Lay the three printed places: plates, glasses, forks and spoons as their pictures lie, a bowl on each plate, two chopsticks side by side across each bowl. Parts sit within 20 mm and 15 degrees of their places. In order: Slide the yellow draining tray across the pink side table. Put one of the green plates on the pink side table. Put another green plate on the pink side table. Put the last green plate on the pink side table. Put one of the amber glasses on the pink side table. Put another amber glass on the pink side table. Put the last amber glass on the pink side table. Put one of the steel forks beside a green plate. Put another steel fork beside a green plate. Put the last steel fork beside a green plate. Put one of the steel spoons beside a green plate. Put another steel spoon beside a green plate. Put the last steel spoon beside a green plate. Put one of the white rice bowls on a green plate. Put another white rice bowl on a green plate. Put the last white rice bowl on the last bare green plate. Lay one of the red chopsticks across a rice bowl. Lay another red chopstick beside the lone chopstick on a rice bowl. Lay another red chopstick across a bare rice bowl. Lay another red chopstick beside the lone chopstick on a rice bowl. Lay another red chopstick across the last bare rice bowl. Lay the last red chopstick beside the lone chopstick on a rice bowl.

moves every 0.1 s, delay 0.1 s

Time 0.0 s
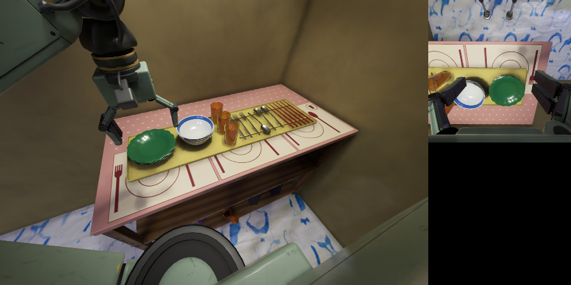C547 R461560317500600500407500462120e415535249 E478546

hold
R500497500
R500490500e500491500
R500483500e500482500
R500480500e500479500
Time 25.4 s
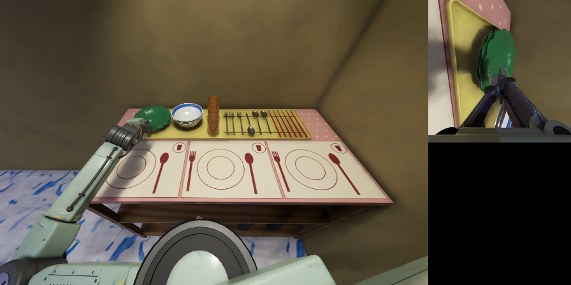C547 R419612389490546588495411545000e409599247 E486547

R501491494482498498500
R502497490472498496500
R503503490474498496500
R503508493482498497500
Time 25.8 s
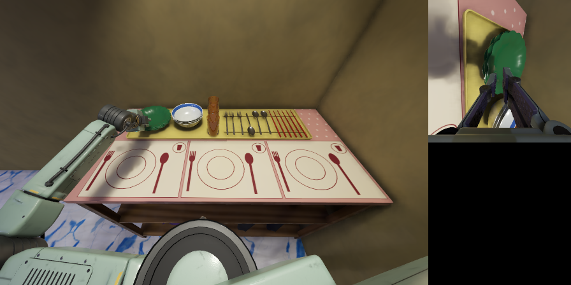C547 R419609386490570571490428569012e406582254 E486547

R501509496489499498500
R500504499
hold
hold
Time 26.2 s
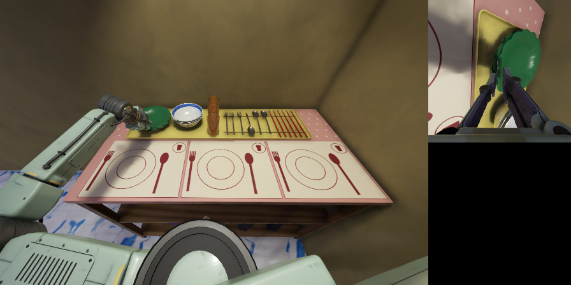C547 R420612385491579561488439578012e407576260 E486547

R499498507
R498496517e502496514
R495497534501500501500e505496529
R492499550e510497544
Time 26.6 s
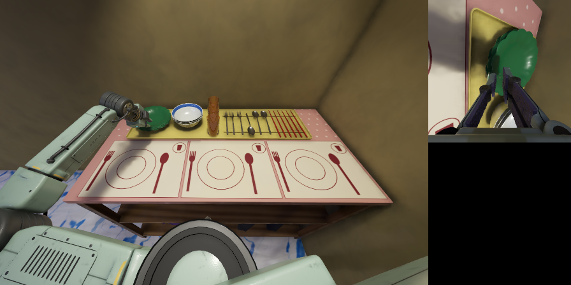C547 R419612390491579561488439578012e407576263 E486547

R492500559502500500500e515499554
R491500562e520502556
R491498561502500501500e525501557
R492501558502499501500e528502553
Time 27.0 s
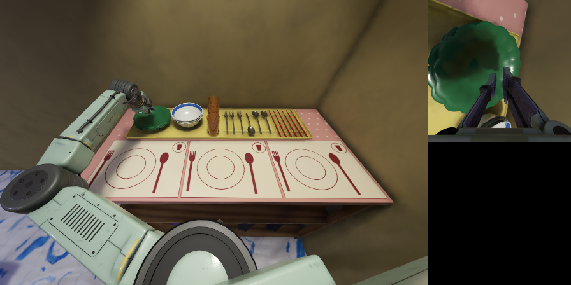C547 R415610415492578562488438577012e414574285 E486547

R493507545502499501500
R495512528
R497514513
R500512503
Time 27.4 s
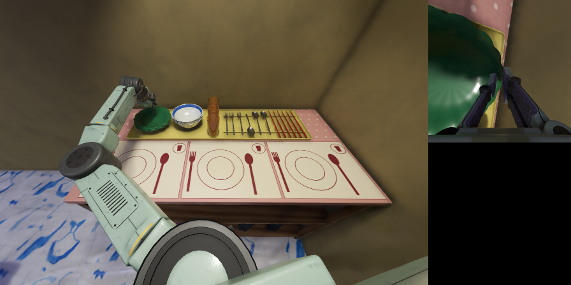C547 R413615432491577563488437576012e425577303 E486547

R500510497
R500509495
R500510496
R500510496
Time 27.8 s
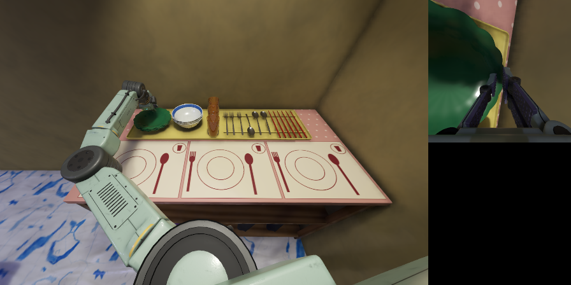C547 R413619431490577563488436576012e424580303 E486547

R500508498
R500506500500500500500
hold
hold
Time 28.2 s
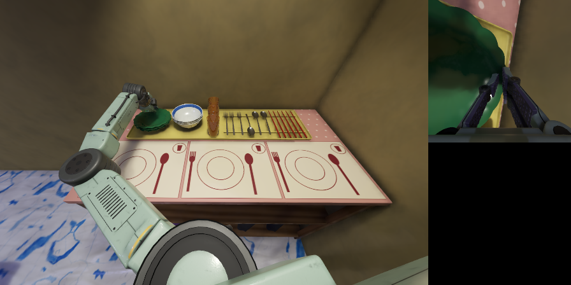C547 R413620430490576564488436576011e423581301 E486547

R500491501
R500480500
R500476497
R501480490e494486491
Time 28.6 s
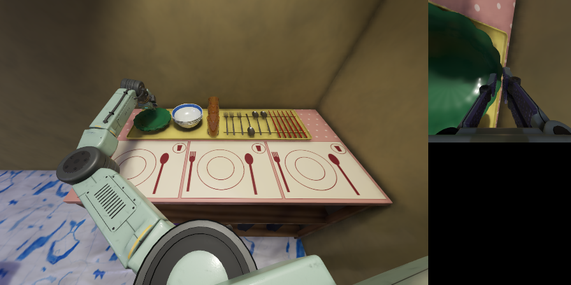C547 R413615430490577564488436576012e423579301 E486547

R504487473499500500500e484490473
R507495454e475495456
R508498442499501499500e473499446
R509500436498501499500e477498443
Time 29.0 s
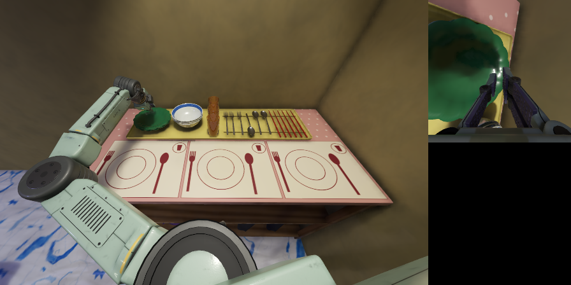C547 R415610415490577563489436576012e416575290 E486547

R510502435e481501441
R510502438498500499500e486502444
R508505451e492500458
R505511469498501499500
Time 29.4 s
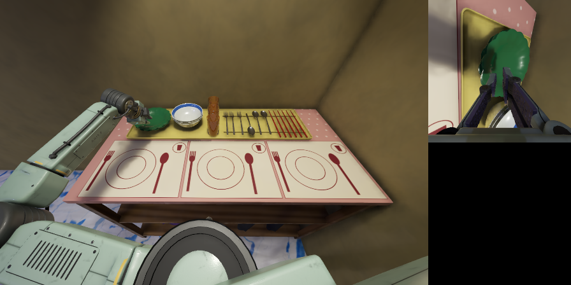C547 R419610389490578562488437577012e408574265 E486547

R503509486
hold
hold
R500500500
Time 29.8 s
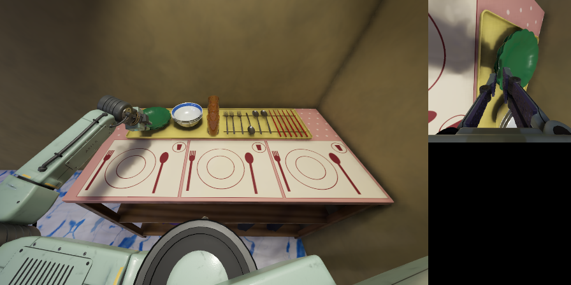C547 R420612383491579561489438578012e407575258 E486547

R500501500
R500506504500499500500
R499511508
R499513509
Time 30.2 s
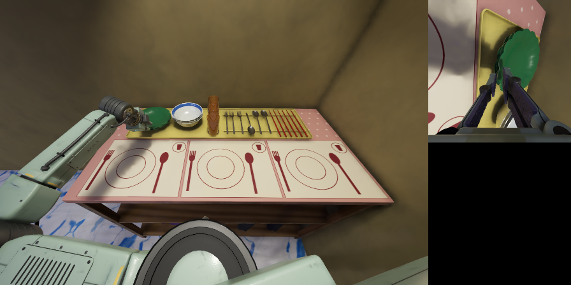C547 R420613384491579561488438578012e407575259 E486547

R499511507
R499508506
R499505504
R500502502
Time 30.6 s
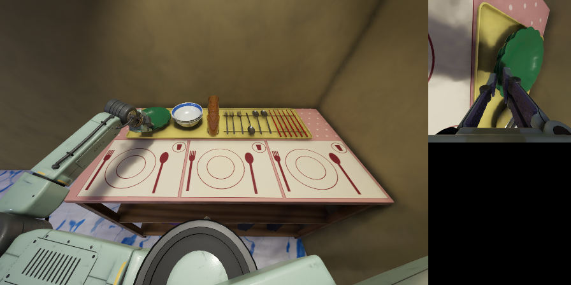C547 R420617387491579561488438578012e407578261 E486547

hold
hold
R500502500500500500488
R500503500
hold
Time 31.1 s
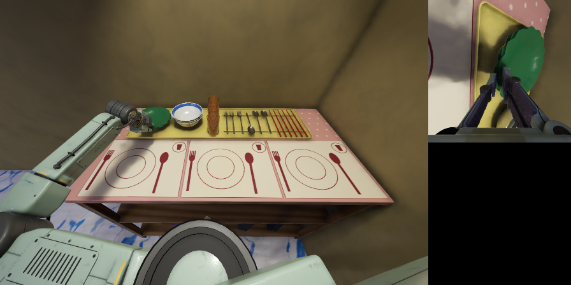C547 R420618387491579561488438578009e407578262 E486547

hold
hold
hold
R500495500505500501500
